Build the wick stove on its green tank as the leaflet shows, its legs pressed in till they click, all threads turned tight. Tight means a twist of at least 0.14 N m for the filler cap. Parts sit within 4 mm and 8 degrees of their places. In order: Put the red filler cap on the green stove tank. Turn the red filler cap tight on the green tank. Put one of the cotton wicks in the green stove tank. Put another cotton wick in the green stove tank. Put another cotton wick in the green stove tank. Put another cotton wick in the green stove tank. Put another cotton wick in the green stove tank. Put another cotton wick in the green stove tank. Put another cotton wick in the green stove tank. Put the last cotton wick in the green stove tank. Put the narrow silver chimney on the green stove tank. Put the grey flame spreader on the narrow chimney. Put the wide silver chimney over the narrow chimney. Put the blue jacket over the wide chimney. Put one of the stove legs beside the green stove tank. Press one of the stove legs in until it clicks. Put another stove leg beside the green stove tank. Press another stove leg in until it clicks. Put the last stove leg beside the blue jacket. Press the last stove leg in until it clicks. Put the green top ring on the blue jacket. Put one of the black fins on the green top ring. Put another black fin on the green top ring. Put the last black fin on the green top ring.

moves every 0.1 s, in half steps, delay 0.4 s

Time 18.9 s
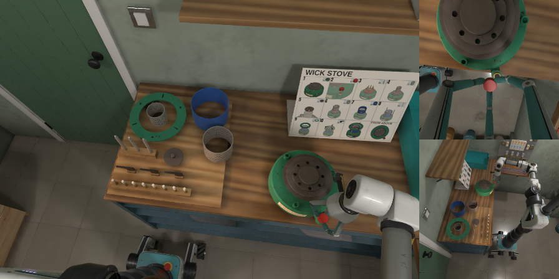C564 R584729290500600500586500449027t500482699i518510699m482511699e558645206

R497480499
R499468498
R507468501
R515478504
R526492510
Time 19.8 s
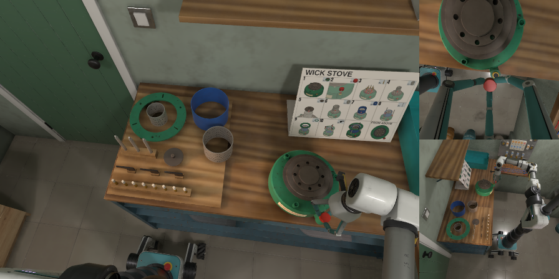C564 R586726291500600500586500449027t500482699i518510699m482511699e558644207

R499512498i486492495
hold
R497502497
hold
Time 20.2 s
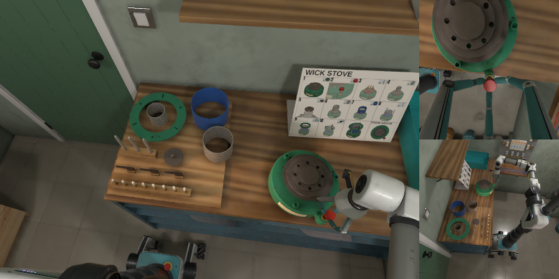C564 R590728293499600500586500449027t500483699i517511699m481511699e559644210

hold
hold
R497508497
R497518497
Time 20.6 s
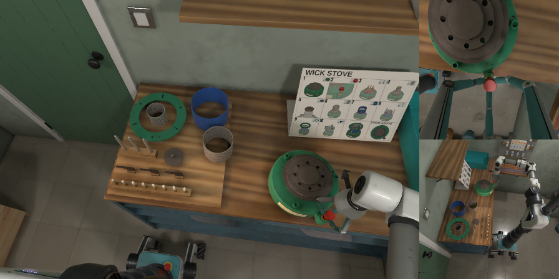C564 R590730293500600500586500449027t500483699i517511699m482511699e559643210

R497528497t500508498m516493495
R497530499e501506506
R497526497
R496522500
